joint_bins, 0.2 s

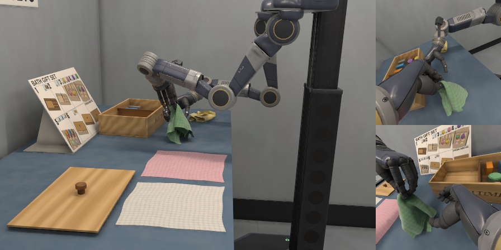R joints 48 -2 -40 93 56 -61 -4, 463 -65 81, -1 82 -57, 100 1 0, 60, tips 15 10 124, 21 84 125, 4 84 125, -13 85 122, -27 87 109. L joints -2 42 -11 65 55 -108 -57, 460 15 144, -34 -8 -94, -1 100 -9, 0, tips 15 -40 124, 22 -51 126, 4 -52 125, -12 -47 122, -28 -49 109. Torso joints 637. Base. Camera 262 1563 475, 9 -96 -26, -100 -10 2

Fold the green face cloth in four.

127 127 127 127 127 131 128 147 128 133 128 127 125 128 128 127 128 128 124 128 128 124 128 128 128 128 128 128 128 128 0 128 128 128 128 128 128 128 128 128 128 128 128 128 128 128 128 128 128 128
